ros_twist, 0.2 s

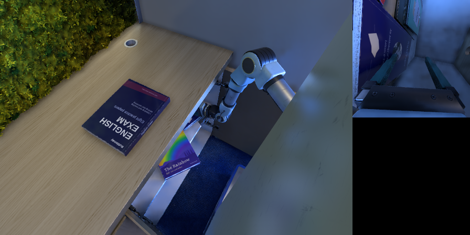R 795 -300 77, 95 4 -30, 30 1 95, 79. Camera 415 301 1028, 33 -45 -83, -85 -53 -5

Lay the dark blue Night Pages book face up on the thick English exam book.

twist: {linear: {x: 0.003, y: -0.003, z: -0.005}, angular: {x: 0.00, y: 0.00, z: 0.00}}
gripper: {position: 0.080}
